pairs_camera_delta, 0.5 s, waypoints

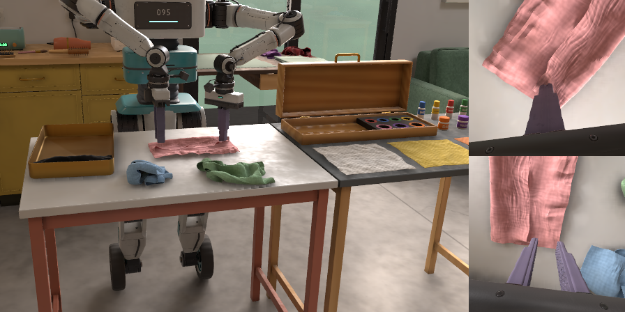R -240 -62 1737, -2 94 35, 29 34 -89, 32. L -40 -63 1885, -3 94 35, -88 -19 44, 0. Base. Camera 618, 3 -94 -35

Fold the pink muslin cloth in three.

R: position x=+0 y=+0 z=+0 | L: position x=+23 y=+11 z=-9 rotation rx=-0.1 ry=+0.0 rz=-0.1 grip=+1 | base forward=+0 left=+0 turn_left=+0.0
